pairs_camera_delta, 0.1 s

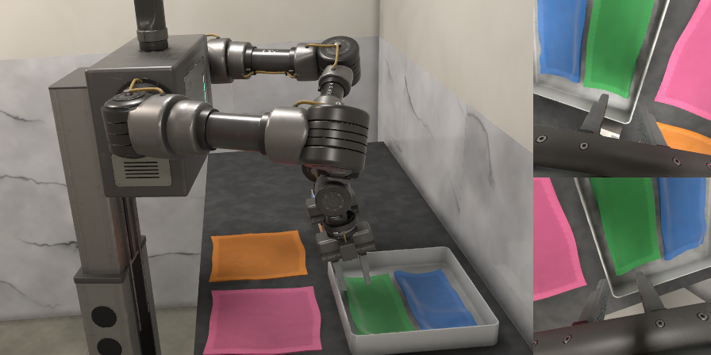R 185 217 1342, 26 89 37, 96 -26 -5, 41. L 175 152 1503, 26 89 37, -96 26 4, 41. Base. Camera 855, -5 -92 -38

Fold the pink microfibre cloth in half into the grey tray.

R: position x=-4 y=+1 z=+0 rotation rx=-0.1 ry=-0.1 rz=+0.2 | L: position x=-4 y=+1 z=+0 rotation rx=+0.3 ry=+0.2 rz=+0.2 | base forward=+0 left=+0 turn_left=+0.0
